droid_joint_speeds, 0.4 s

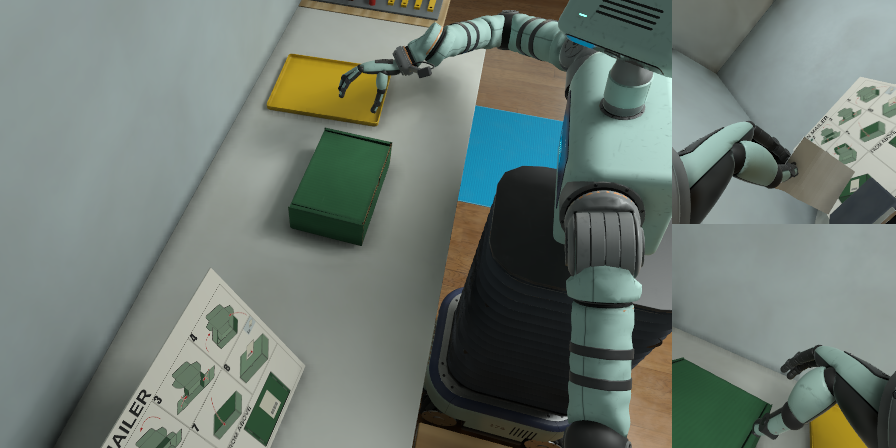R joints 43 59 -29 126 53 -66 93, 534 -137 972, 29 52 -81, 95 -3 32, 65, tips 13 0 105, 18 78 106, 4 78 106. L joints -8 47 72 66 145 -80 -53, 292 738 980, 86 1 -50, -50 0 -86, 0, tips 14 -35 104, 17 -44 104, 4 -42 105. Torso joints 202. Base. Camera 326 817 1812, 16 -58 -80, -96 -27 1

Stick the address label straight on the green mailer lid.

[0.00, 0.00, 0.00, 0.01, 0.00, -0.01, 0.00, 0.47, 0.000, 0.021, 0.000, 0.000, -0.016, 0.000, 0.000, -0.019, 0.000, -0.07, -0.39, -0.17, 0.88, -0.34, 0.52, 0.13, 1.00, -0.003, 0.000, 0.000, 0.000, 0.004, -0.002, 0.000, 0.000, 0.000, -0.001, 0.000, 0.000, 0.000]
